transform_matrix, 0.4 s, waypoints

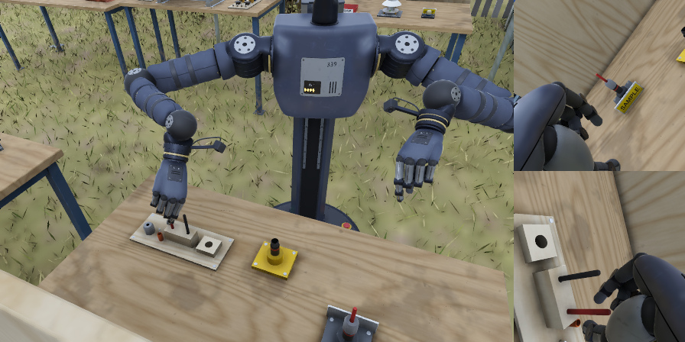R 527 -372 92, 12 -38 -92, 96 29 0, 12, tips 15 28 124, 15 66 125, 6 44 74, -10 40 66, -21 39 59. L 512 168 184, 37 -1 -93, -77 56 -31, 28, tips 15 -17 125, 15 -76 125, 6 -43 74, -10 -40 66, -21 -39 59. Base. Camera 1086 -73 705, -77 -11 -64, -10 99 -4
right matrix: -0.265 0.957 0.119 0.527 0.878 0.290 -0.380 -0.372 -0.398 0.004 -0.917 0.092; gripper: 0.012; thumb: 0.015 0.028 0.124; index: 0.015 0.066 0.125; middle: 0.006 0.044 0.074; ring: -0.010 0.040 0.066; little: -0.021 0.039 0.059
left matrix: -0.528 -0.767 0.365 0.512 -0.825 0.565 -0.008 0.168 -0.200 -0.305 -0.931 0.184; gripper: 0.028; thumb: 0.015 -0.017 0.125; index: 0.015 -0.076 0.125; middle: 0.006 -0.043 0.074; ring: -0.010 -0.040 0.066; little: -0.021 -0.039 0.059
base: 0.000 0.000 0.000

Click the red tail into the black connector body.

right matrix: -0.266 0.957 0.116 0.527 0.881 0.290 -0.373 -0.372 -0.390 0.003 -0.921 0.092; gripper: 0.005; thumb: 0.015 0.033 0.124; index: 0.015 0.060 0.125
left thumb: 0.015 -0.016 0.124; middle: 0.006 -0.044 0.073
